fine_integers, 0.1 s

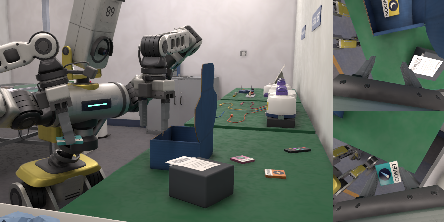R 324 -249 153, 10 18 -98, 87 -49 0, 55. L 364 -4 152, 0 0 -100, 100 1 0, 67. Base. Camera 1033 -714 332, -65 74 -15, 75 66 0
32407,-24876,15271,-26052,-15322,-2789,5504,36378,-387,15244,22043,22355,-65,6705,0,0,0

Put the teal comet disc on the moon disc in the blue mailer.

32431,-24532,15271,-25977,-15430,-2783,5114,36560,-305,15550,22090,22306,-65,6705,0,0,-3
